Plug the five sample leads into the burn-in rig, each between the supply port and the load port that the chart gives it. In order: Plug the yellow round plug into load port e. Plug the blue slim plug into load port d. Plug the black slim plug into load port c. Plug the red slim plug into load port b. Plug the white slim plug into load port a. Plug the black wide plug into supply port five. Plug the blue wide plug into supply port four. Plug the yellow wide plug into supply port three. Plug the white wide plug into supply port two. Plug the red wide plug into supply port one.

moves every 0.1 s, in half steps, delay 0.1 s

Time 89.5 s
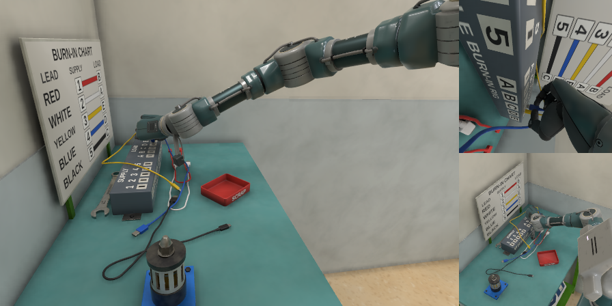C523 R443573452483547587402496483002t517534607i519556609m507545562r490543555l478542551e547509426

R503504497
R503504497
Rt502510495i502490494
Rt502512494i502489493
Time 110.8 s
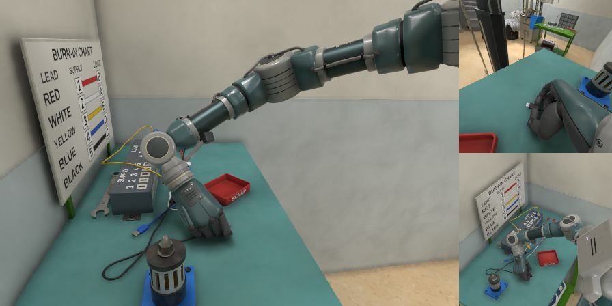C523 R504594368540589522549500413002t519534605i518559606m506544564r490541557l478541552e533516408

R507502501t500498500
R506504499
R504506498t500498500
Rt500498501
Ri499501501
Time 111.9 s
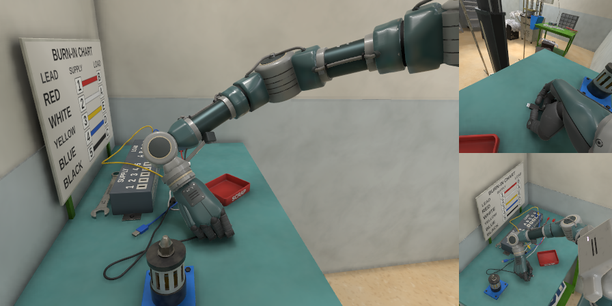C523 R504594368540589522549499413004t519533605i518561607m506543572r490540564l479539558e533516409

Ri500495500
Rt498498500i500498500
Rt499502499i500498499r500500499
Rt500506497i501494497m500500497r500500497l500500498
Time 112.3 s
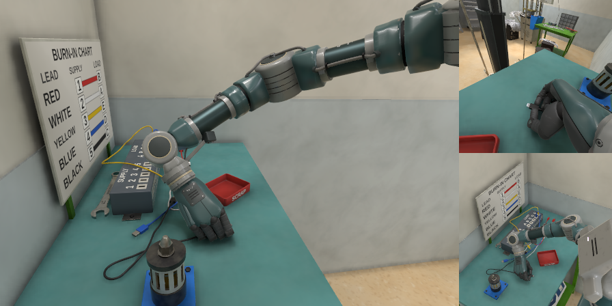C523 R504594368540589522549499413002t519534606i518558607m506543574r490541566l479539559e533516409

Rt500509496i502492496l501500497
Rm500500497r500500497
Rt500509496m500500497r500500497l501501497
Ri501491496m500500497r500500497
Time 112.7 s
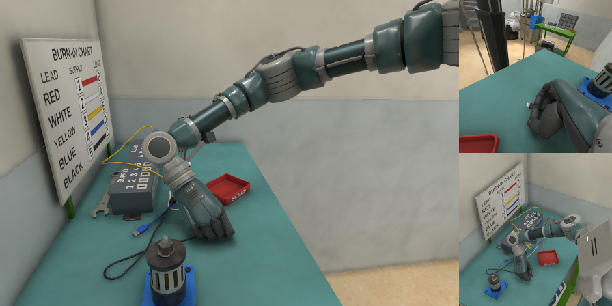C523 R504594368540589522549499413001t519535605i519559607m506543570r490540563l479539556e533516409

hold
Rm500500497r500500497l500500498
hold
Rm500500497r500501497l500500498
hold
Rm500501498r500501498l500501499
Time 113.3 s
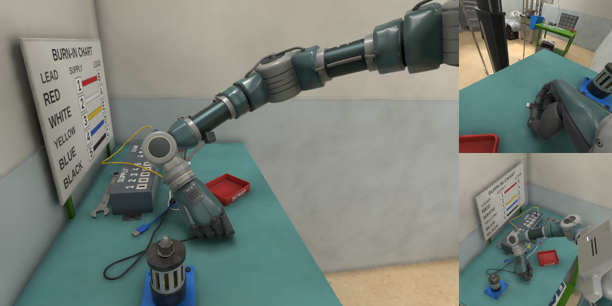C523 R504594368540589522549499413001t519535605i519559607m506543565r490541558l479540553e533516409

hold
Rt500511495i501489495m500501499r500501499l500501499
R504504501t500515492i502486492m500501499l500501499
R504498501t501515492i503485492r499501499
R503490500t501516491
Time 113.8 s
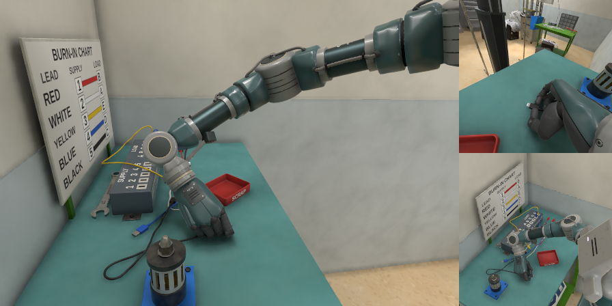C523 R504594368540589522549499413001t519535605i519559607m506545563r490542557l478541551e533516409

R503478500r500501499
R503456497t500512493i502488493m500500499r500501499
R501434498500502503500t500507497i502492496
R499418504503512513500i502493496e517452543
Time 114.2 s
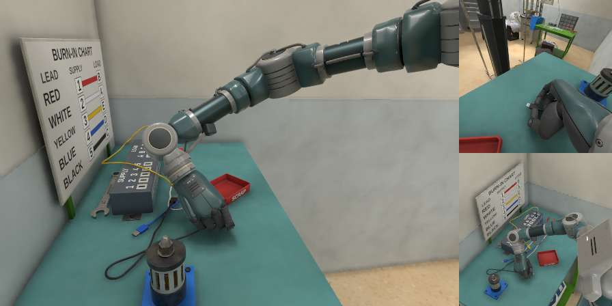C523 R504588368540589522549500413001t519535606i518558608m506545562r490543556l478542551e534514411

R495412512505520519500
R490416521505524525500t500508496i501492496
R485428524507526526500t500507496i500493496
R481440529508526528500
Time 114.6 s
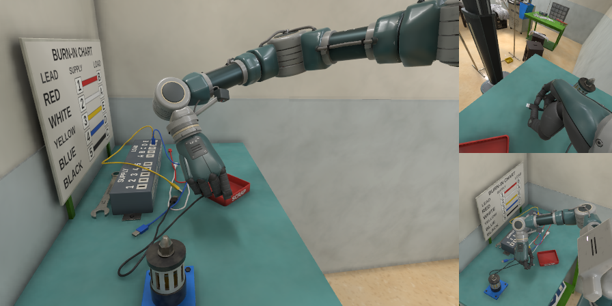C523 R502571371529593521536509407001t518535606i519558608m506545562r490543556l478542551e540503422

R477450533509524526500t501508496i502492495
R476458538512524526500t501507497i502493496
R475466539512524526500
R474474543512524526500i501493496
